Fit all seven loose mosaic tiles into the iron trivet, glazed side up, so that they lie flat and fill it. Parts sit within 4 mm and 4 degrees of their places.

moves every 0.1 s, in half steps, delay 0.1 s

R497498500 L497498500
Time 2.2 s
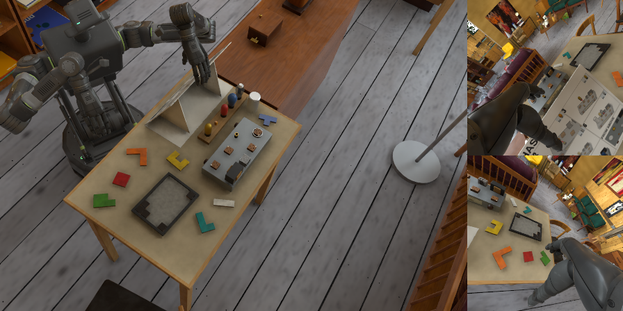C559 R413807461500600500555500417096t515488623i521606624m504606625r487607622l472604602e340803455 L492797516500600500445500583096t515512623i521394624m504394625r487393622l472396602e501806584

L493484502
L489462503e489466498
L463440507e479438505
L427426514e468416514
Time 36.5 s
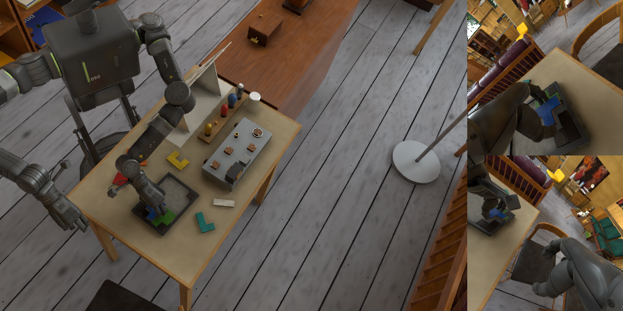C559 R404832374500600500580500440060t515509625i524584625m506585625r491540566l479539560e315765422 L463859399503600499418503557050t515486624i524421625m506421625r490458556l478458551e484785477

Le468444487
L500494503e463446487
Le466458490
hold
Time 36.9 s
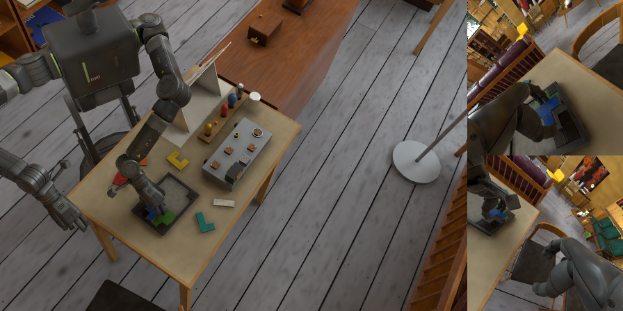C559 R404832374500600500580499440060t515509625i524584625m506585625r491540566l479539560e315766422 L463859399503600499418503557050t515486624i524421625m506421625r490458556l478458551e478774475

hold
hold
hold
L500504506
L499512507501502501500e504520498
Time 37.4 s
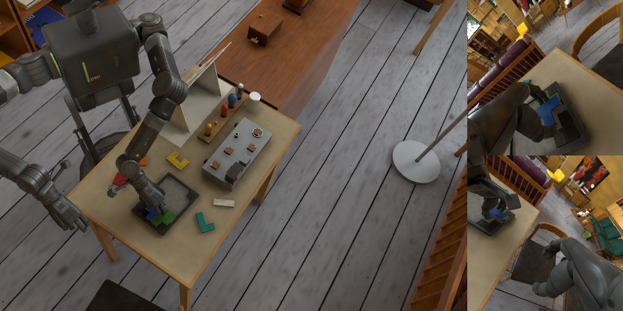C559 R404832374500600500580500440060t515509625i524584625m506585625r491540566l479539560e315766422 L463859399503600499418503557050t515486624i524421625m506421625r490458556l478458551e476771474

L499516507e508528500
L499514507501502501500
L500510506
hold
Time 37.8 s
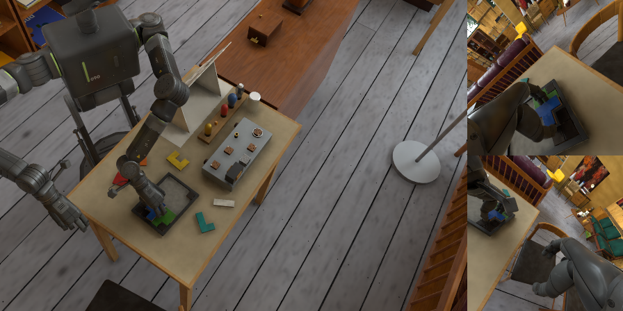C559 R404832374500600500580500440060t515509625i524584625m506585625r491540566l479539560e315766421 L463862400502600500419502558050t515486624i524421625m506421625r490458556l478458551e478775474

hold
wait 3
L502498504
hold
hold
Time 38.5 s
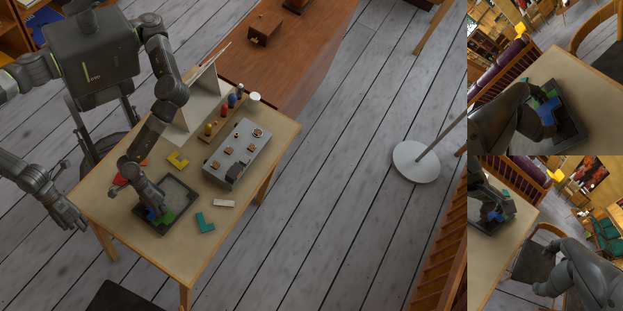C559 R404832374500600500580499440060t515509625i524584625m506585625r491540566l479539560e315766422 L463862400502600500419501558050t515486624i524421625m506421625r490458556l478458551e478775474

hold
L500496503
L500496503503500500500e503514500
hold
L500498503
hold
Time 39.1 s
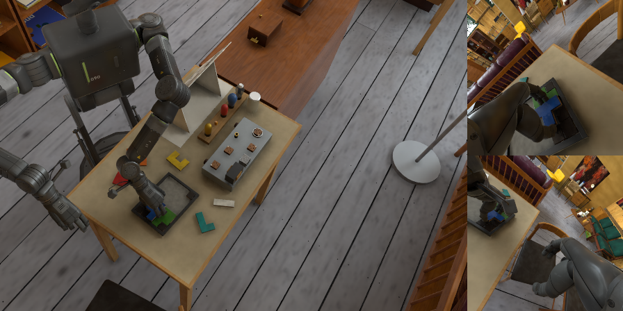C559 R404832374500600500580500440060t515509625i524584625m506585625r491540566l479539560e315766422 L463862400502600502419500558050t515486624i524421625m506421625r490458556l478458551e479777475

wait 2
L499496501497500500500
Le504512501
L501498501
L503502503e506518503
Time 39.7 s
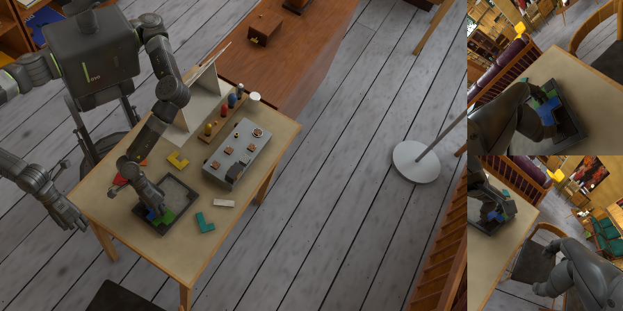C559 R404832374500600500580499440060t515509625i524584625m506585625r491540566l479539560e315766422 L463862400502600500419501559050t515486624i524421625m506421625r490458556l478458551e479777475

Le504518501
L500502503
L499500501e501516501
L499500499e501518501
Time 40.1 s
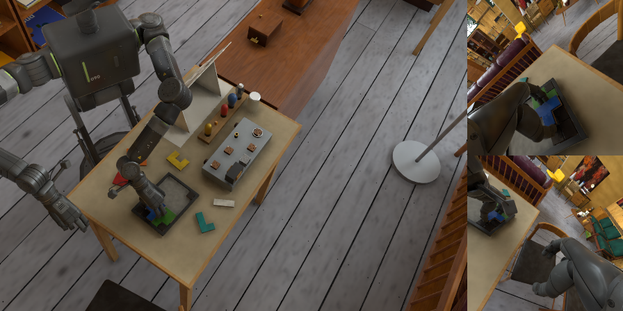C559 R404832374500600500580500440060t515509625i524584625m506585625r491540566l479539560e315766421 L463863400502600500419501558050t515486624i524421625m506421625r490458556l478458551e480780475

hold
hold
hold
Lt502487499i500506500m499507499r499499500
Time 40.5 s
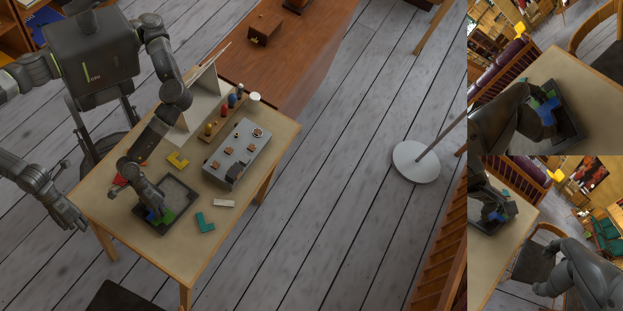C559 R404832374500600500580499440060t515509625i524584625m506585625r491540566l479539560e315766422 L463863399501600501419501558050t515486624i524421625m506421625r490458556l478458551e481782475

L500498503
Lt501493500i500503500m500504500
L500500503499502499500t499500500i500500499m501500500r501501500e501510501
Lt500501500i500499500m501499500e503514503
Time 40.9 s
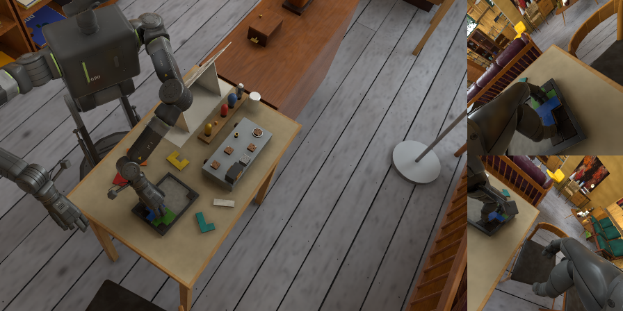C559 R404832374500600500580499440060t515509625i524584625m506585625r491540566l479539560e315766422 L463863399502600500419501558051t515486624i524420626m506420626r490457556l478458551e481782475

Lt500502500i500498500m500498500
Lt500502500i500498500m500498500e501514501
L500500503t500503500i500498500m500498500
Lt500505500i500497500m500498500
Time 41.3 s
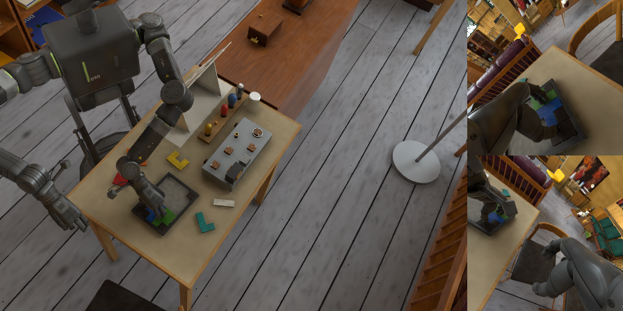C559 R404832374500600500580500440060t515509625i524584625m506585625r491540566l479539560e315766421 L463863399502600500419501559054t515487624i524418625m506418626r491458556l478458551e482784476

Lt500506500
hold
L499496504t500504500
L499478504e506498503
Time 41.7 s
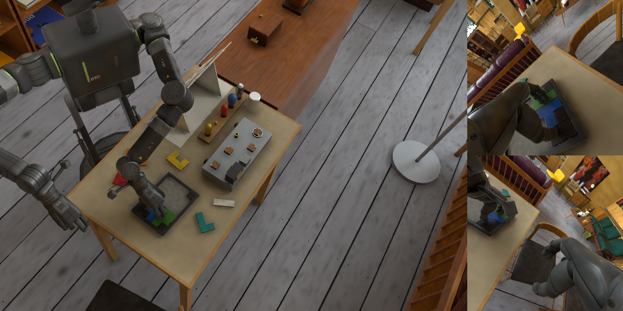C559 R404832374500600500580500440060t515509625i524584625m506585625r491540566l479539560e315766422 L463863399502600500419501559061t515491624i524415625m506416626r491458556l478458550e482785476

L500452503499500501500e516496506
L501416501t500499500r500501502l500500503e526492513
L503390503t500498500m500499500r499501506l500501503e526492510
L503370503r499501505l501502505e522488509
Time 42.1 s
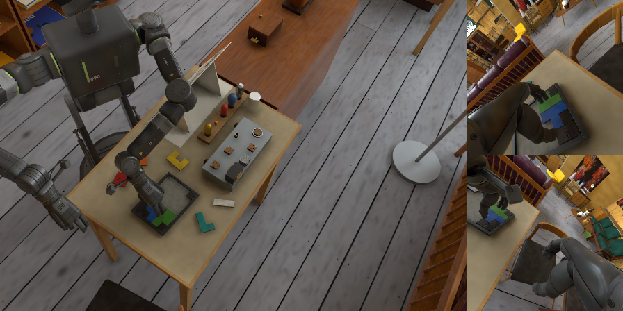C559 R404832374500600500580500440060t515509625i524584625m506585625r491540566l479539560e315765422 L462852399501600500419501559062t515493624i524415625m506416626r491459557l478459552e485784477

L503366503501500501500l500501503
L501360501500500503500t500499500r500500502l501502503
L500360503r500500502l501501503e497426500
L499362504r500500502e492416503
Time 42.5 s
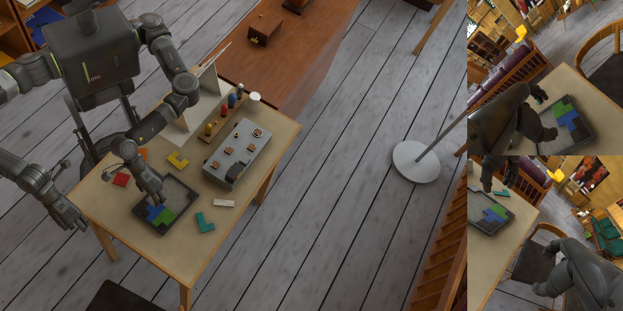C559 R404832374500600500580499440060t515509625i524584625m506585625r491540566l479539560e315766422 L463826399500600500419500559061t515492624i524415625m506415626r490459562l479461557e489778479

L500360503r500500502l500500502e485414505
L500364503r500500502
L502378504l500500501e476432505
L500398503r500500501e475432507
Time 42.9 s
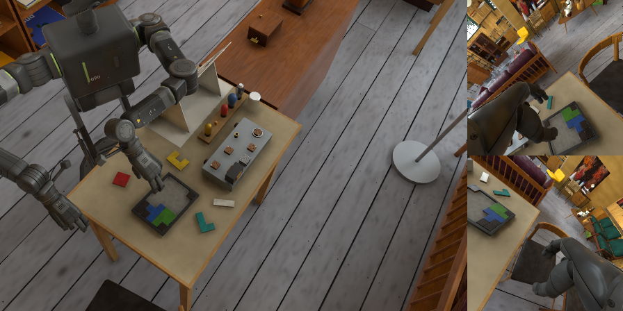C559 R404832374500600500580500440060t515509625i524584625m506585625r491540566l479539560e315766422 L463801399500600500419500559061t515491624i524415625m506415626r490459565l479461559e487763480

L502434504e480448506
L502484504e492486500
L502512504
L501520501
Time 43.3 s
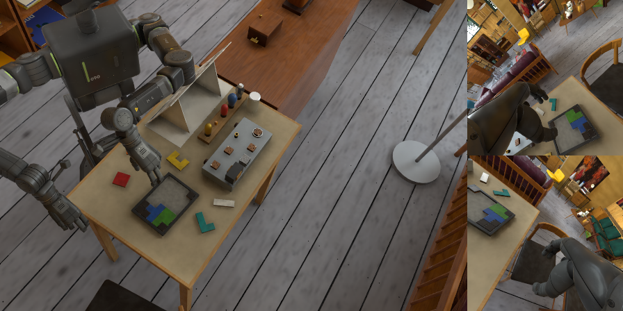C559 R404832374500600500580500440060t515509625i524584625m506585625r491540566l479539560e315766422 L463791399500600500419500559061t515491624i524415625m506415626r490459566l479461559e484753482

hold
L500500503
hold
hold
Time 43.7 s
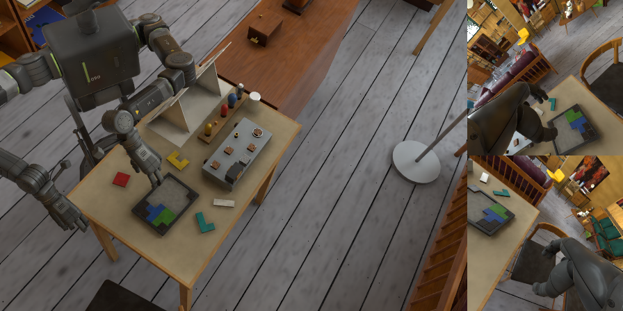C559 R404832374500600500580500440060t515509625i524584625m506585625r491540566l479539560e315766422 L463793399500600500419500559061t515491624i524415625m506415626r490459566l479461559e485755481

B499499503
B499498510
B497496522
B496493534
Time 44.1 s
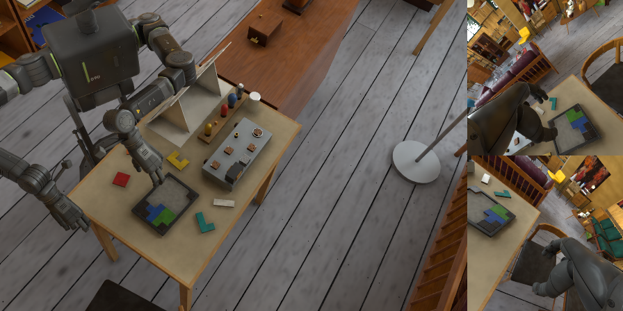C559 R405832374500600500581499441060t515509625i524584625m506585625r491540566l479539560e316766421 L464793400500600500419500558061t515491624i524415625m506415626r490459566l479461559e485755482

B495491545
B494489554
B493488563
B492486569
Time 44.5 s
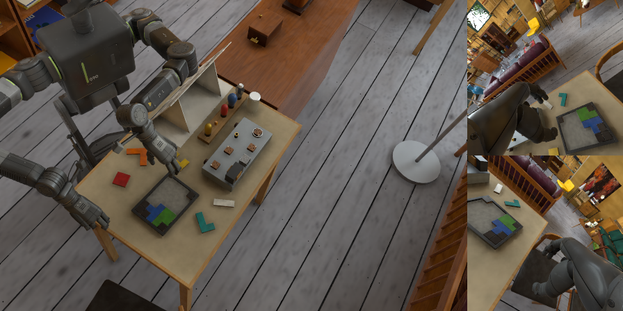C559 R422832376500600500589499453060t515509625i524584625m506585625r491540566l479539560e325766410 L476793410500600500411500546061t515491624i524415625m506415626r490459566l479461559e485755493

B491485576
B491484579
B491484580
B491484581
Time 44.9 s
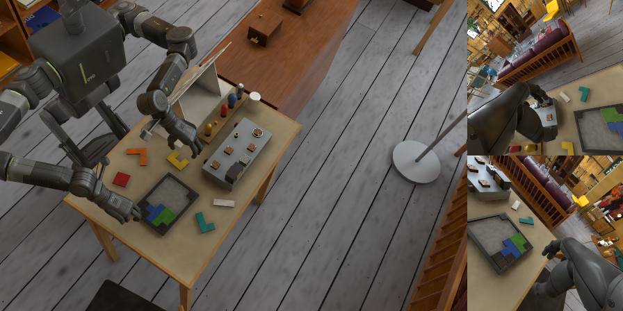C559 R447832384500600500597500474060t515509625i524584625m506585625r491540566l479539560e344766396 L493793428500600500403500525061t515491624i524415625m506415626r490459566l479461559e483755510

B492485579
B492485576
B492486569
B493488561
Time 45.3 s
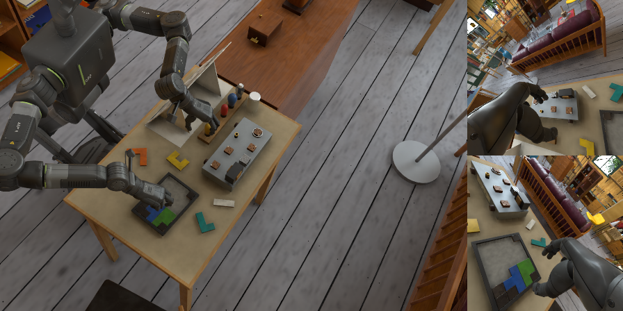C559 R471832397500600500600500497060t515509625i524584625m506585625r491540566l479539560e368766386 L505793451500600500400500502061t515491624i524415625m506415626r490459566l479461559e477755529

R497496503 B494489554
B495491543
B496494533
B497496521
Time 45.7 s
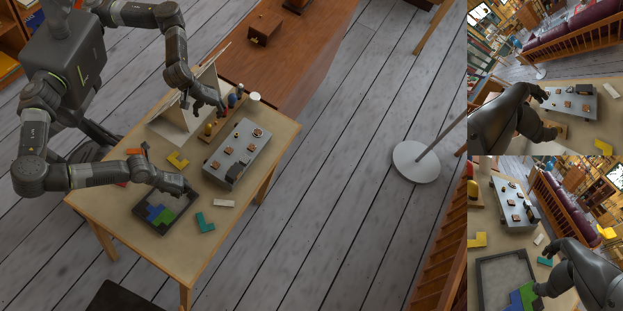C559 R484832408500600500599500512060t515509625i524584625m506585625r491540566l479539560e386766381 L510793466500600500401500488061t515491624i524415625m506415626r490459566l479461559e470755541

B499498510
hold
hold
hold
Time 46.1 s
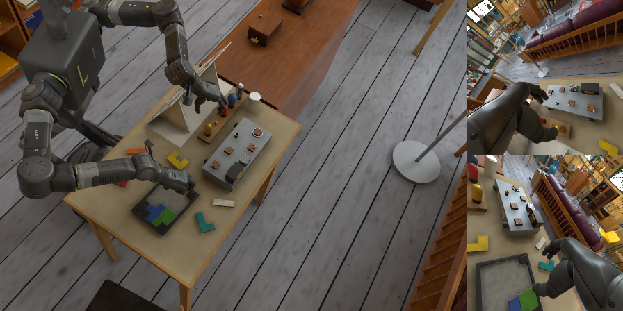C559 R486832410500600500599500514060t515509625i524584625m506585625r491540566l479539560e390766381 L510793469500600500401500485061t515491624i524415625m506415626r490459566l479461559e468755543

hold
R510514504500502500500t500498500i500503500m500503500
R528530505500504500500t500492500i500508500m500508500
R564542507500508500500t500487500i500513500m500513500
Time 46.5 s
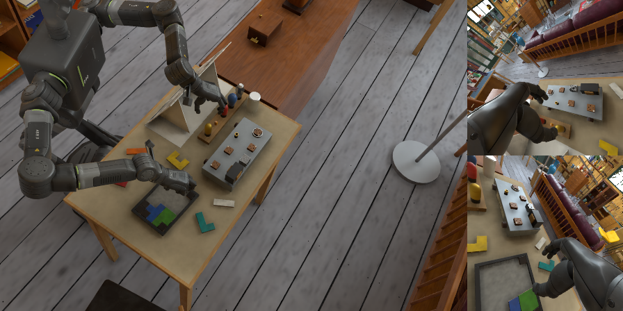C559 R487833410500600500599500513063t515508625i524586625m506586625r491540566l479539560e391766381 L510793469500600500401500485061t515491624i524415625m506415626r490459566l479461559e468755543

R598544509500512500500t500484499i500515500m500516500
R624544511499514499500i500509500
R632544510499516499500t500494499i500504499e627518568
R629548510499516499500i500502500
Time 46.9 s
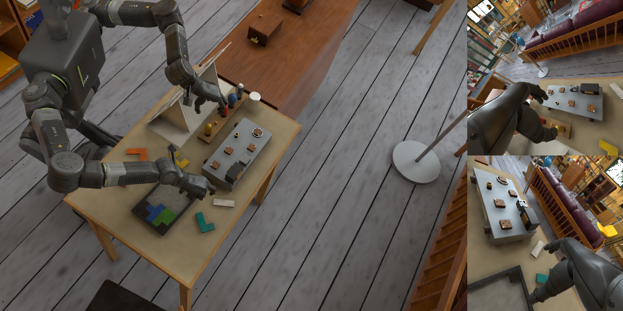C559 R507843411500600500600500506096t515491624i524602625m507603625r491540566l479539560e408767387 L511793469500600500401500485061t515491624i524415625m506415626r490459566l479461559e468755543

R618554511500516497500
R595562509500512497500
R567564507500508497500
R538558503499506499500
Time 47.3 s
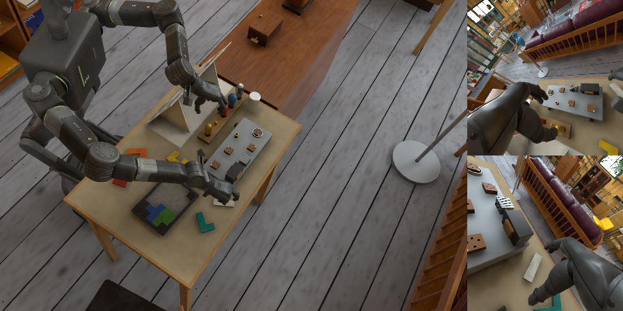C559 R528854412500600501600500497096t515489624i524604625m507604625r491540566l479539560e429776402 L511793469500600500401500485061t515491624i524415625m506415626r490459566l479461559e468755543

R517544502
R504522501
R499508501
hold
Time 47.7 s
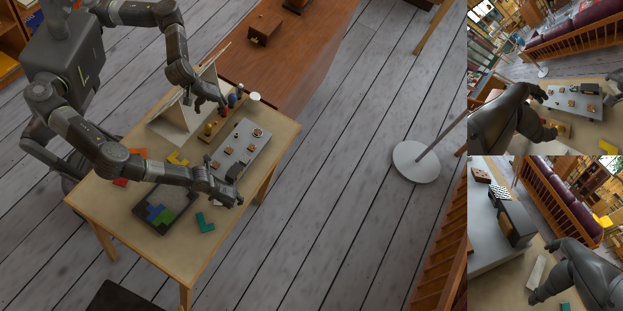C559 R532862413500600500600500495096t515489624i524604625m507604625r491540566l479539560e434784408 L510793469500600500401500485061t515491624i524415625m506415626r490459566l479461559e468755543

hold
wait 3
R497494506
hold
hold
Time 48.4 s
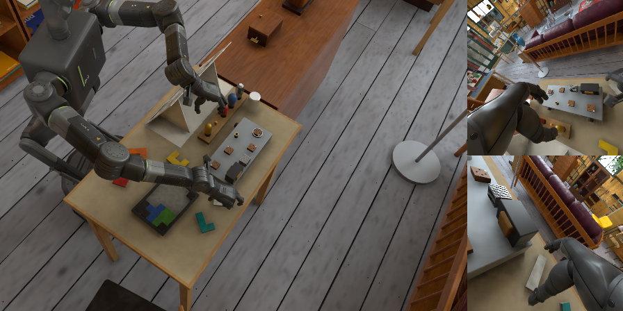C559 R532862413500600500600500495096t515489624i524604625m507604625r491540566l479539560e434784408 L510793469500600500401500485061t515491624i524415625m506415626r490459566l479461559e468755543

hold
R499506501499500499500t500502501i500496501m500497500
R499516501t500504501m500496500
R497524503t500502500m500499500
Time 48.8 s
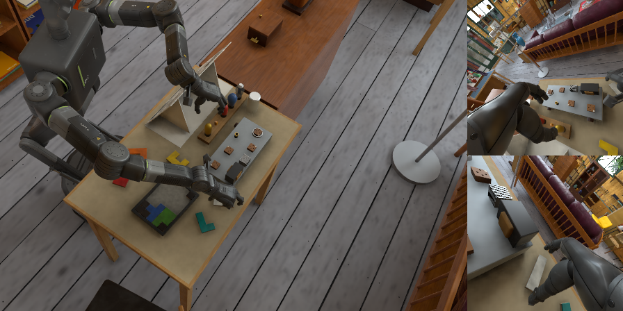C559 R532862413500600500600500495096t515490624i524603625m507603625r491540566l479539560e435784408 L510793469500600500401500485061t515491624i524415625m506415626r490459566l479461559e468755543

R497522503t500506502i499495501m500497501r500500499l500500499
R497516503t500504500i500496500m500495500r499500500l500499500
Rt500509500i500491500m500489500
Rt500508499i500497499m500496499
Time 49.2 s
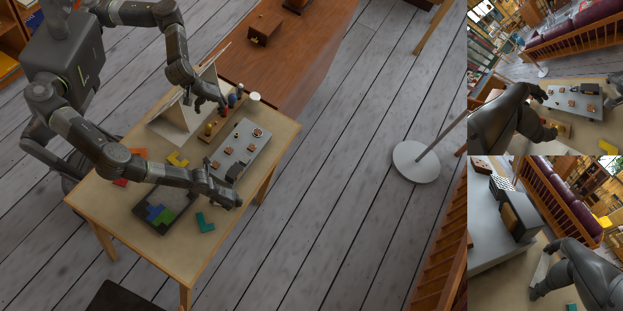C559 R532867413501600500600499495086t515496625i524596626m506597626r490540566l479539559e435787409 L510793469500600500401500485061t515491624i524415625m506415626r490459566l479461559e468755543

Rt500504499i500501500m500495500
Rt500497500i499500500m500498500l500501500
Rt500502502i500495501m500495500r500501498l500501498
Rt501509503i500494501m500494500r500500497l501500497
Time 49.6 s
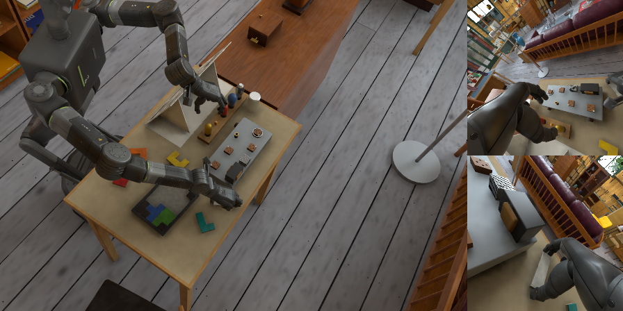C559 R532867413501600500600499495082t515497625i523594626m506593625r490540566l479539560e435787409 L510793469500600500401500485061t515491624i524415625m506415626r490459566l479461559e468755543

Rt501511502m500496500l501500497
Rt500512501i500496500m500495500r500500497l501501497
Rt500511501r500500497
Ri499495500m500494500r500500497l500500498
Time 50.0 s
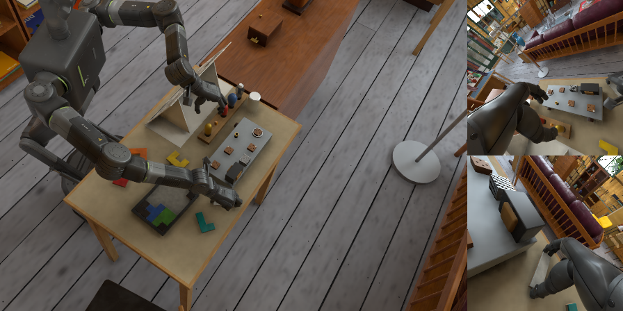C559 R532867413501600500600499495079t515499626i524593626m507592625r490540562l479540556e435787409 L510793469500600500401500485061t515491624i524415625m506415626r490459566l479461559e468755543

R496488502500504500500r500501497l500500498
R490470502500510500500l500500498
R480456501500524500500
R470456500500540500500r500501498l500501498e487448482
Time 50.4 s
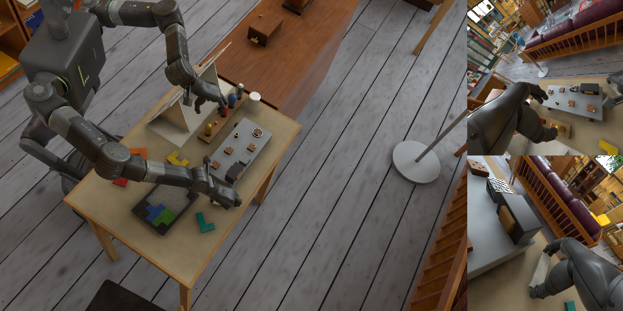C559 R531865413501600500600499492079t515499626i523592626m507592625r490541559l478540553e435785408 L510793469500600500401500485061t515491624i524415625m506415626r490459566l479461559e468755543

R462460497500550500500e484460479
R455464496500564500500e482470481
R446468494500578500500r500501499l500501499
R439474495500590500500
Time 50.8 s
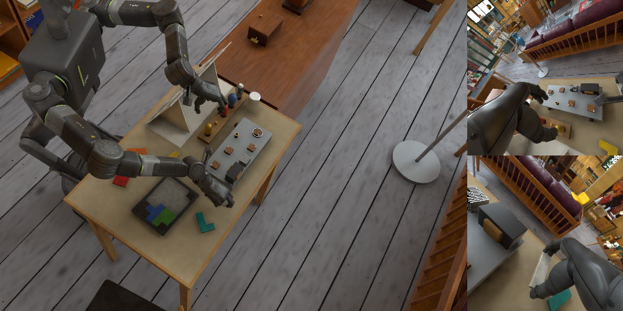C559 R523857412501600500590499456079t515499626i523592626m506592625r490541557l478541551e431776404 L510793469500600500401500485061t515491624i524415625m506415626r490459566l479461559e468755543

R435478494500594500500
R433486493501596501500
R433492493500596503500
R433496493500596503500
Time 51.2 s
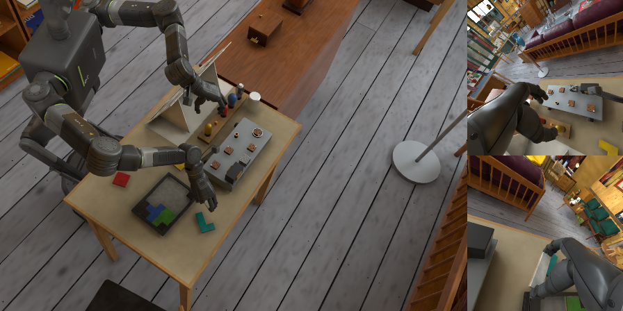C559 R513854410501600500555499416079t515499626i523592626m506592625r490542556l478542551e431772404 L510793469500600500401500485061t515491624i524415625m506415626r490459566l479461559e468755543

R433500496500596503500
R435506494500594503500
R435512494500590503500
R440516497501582501500
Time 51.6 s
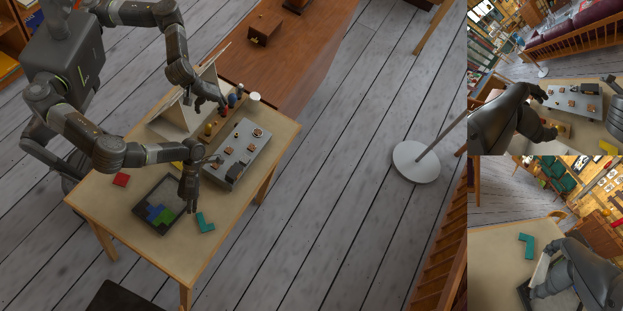C559 R499854408501600499487499401079t515499626i523592626m506592625r490542556l478542551e434774408 L510793469500600500401500485061t515491624i524415625m506415626r490459566l479461559e468755543

R448520498501572501500
R460524499501554501500t499510501i500495500r500501499
R473528500500538503500
R486522501501520501500
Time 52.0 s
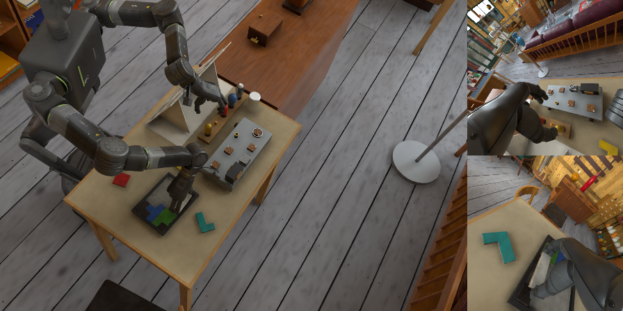C559 R490859407500600499447500415079t515498625i523592626m506592626r490543556l478542551e435778408 L510793469500600500401500485061t515491624i524415625m506415626r490459566l479461559e468755543

R492512503501510501500
R497500503500502500500
hold
hold
R499500501497502497500
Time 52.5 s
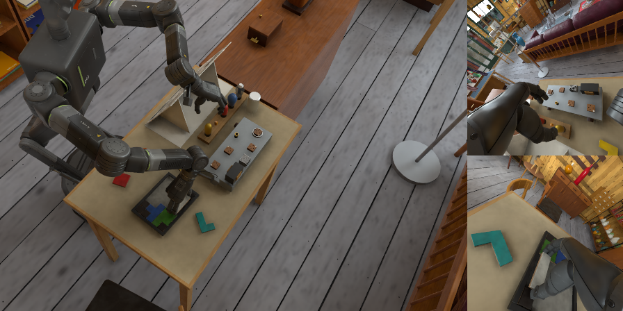C559 R489861407500600499441499419079t514498625i523592625m507592626r490543556l478542551e436781409 L510793469500600500401500485061t515491624i524415625m506415626r490459566l479461559e468755543

R497502500496502496500
R497502500496502496500
hold
hold
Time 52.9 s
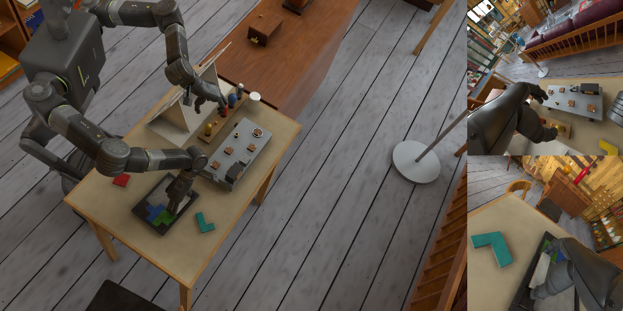C559 R489862406502600497440499420079t514498625i523592625m507592626r490543556l478542551e436781409 L510793469500600500401500485061t515491624i524415625m506415626r490459566l479461559e468755543

hold
R497500503
R499502501501502499500
hold
R500498500
R500498500
